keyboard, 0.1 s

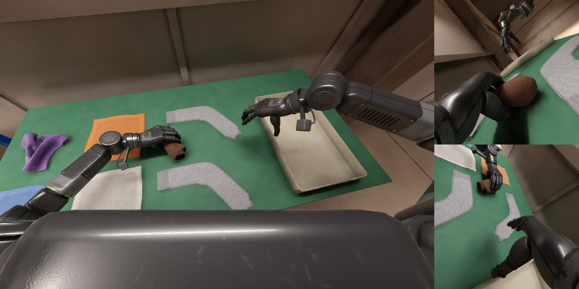R 155 434 310, -1 100 0, -90 -1 44, 96, tips 15 -15 121, 21 107 124, 4 109 124, -13 109 120, -28 107 100. L -186 554 310, 60 78 19, -74 63 -23, 35, tips 14 -21 124, 21 -71 126, 4 -70 126, -12 -67 122, -28 -69 110. Base. Head 0 60. Camera 1406, 0 88 48, 100 0 0

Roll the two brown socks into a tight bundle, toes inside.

L> a3 s1 k1 j3 z5 thumb 1 -8 0 index 0 8 0 middle 0 7 0 ring 0 7 -1 little 3 5 0
